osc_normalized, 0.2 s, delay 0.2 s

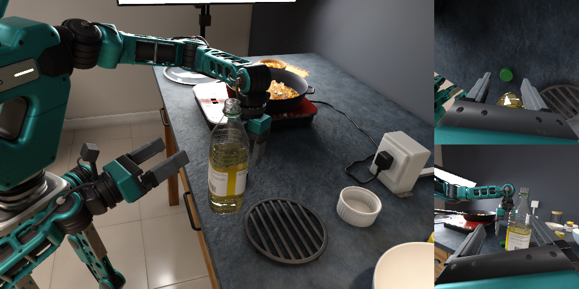R 362 137 1072, 37 90 22, 87 -42 27, 94. L 446 340 969, -1 0 -100, 98 -21 0, 65. Camera 680 -266 1446, -38 73 -57, 87 49 4

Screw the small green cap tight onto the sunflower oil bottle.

[0.032, 0.020, -0.061, -0.002, 0.145, -0.164, -1.00, 0.000, 0.000, 0.000, 0.000, 0.000, 0.000, -0.38]
